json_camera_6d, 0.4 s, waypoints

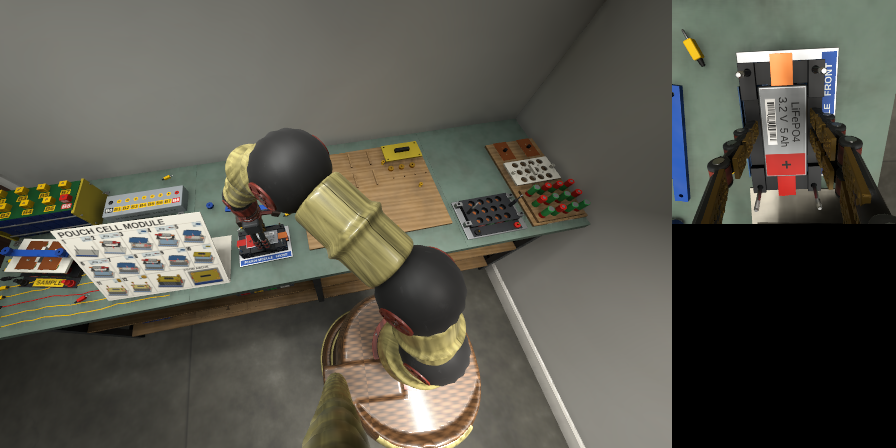R -267 47 949, 0 45 89, 21 87 -44, 62. Camera 942, 0 -45 -89
{"arm": {"position": [-0.267, 0.047, 0.949], "rotation": [0.978, -0.186, 0.098, 0.211, 0.875, -0.436], "gripper": 0.062}}

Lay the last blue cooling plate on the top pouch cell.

{"arm": {"position": [-0.267, 0.032, 0.921], "rotation": [0.978, -0.186, 0.098, 0.210, 0.875, -0.436], "gripper": 0.061}}
